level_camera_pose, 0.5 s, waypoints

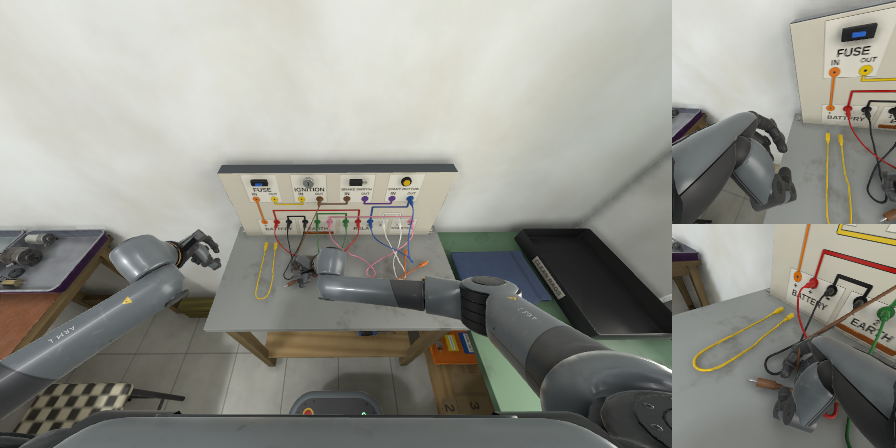R -131 699 360, -34 90 -26, -37 12 92, 3, tips 18 34 107, 25 63 108, 6 44 74, -13 40 66. L -331 531 341, 36 92 13, 58 -11 -81, 10, tips 17 -28 108, 26 -65 109, 6 -44 75, -13 -40 67. Base. Head 0 49. Camera 699, 0 75 66, 100 0 0
R467675340466590474463512592003t500500500i500500500m500500500r500500500 L417633335536592513558489419010t500500500i500500500m500500500r500500500 B500500500 E500500

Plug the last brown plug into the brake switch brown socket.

R466676337471591471461516591005t500498501i500499501m500500503r500500502 Lm500500499 B500500501 E501500
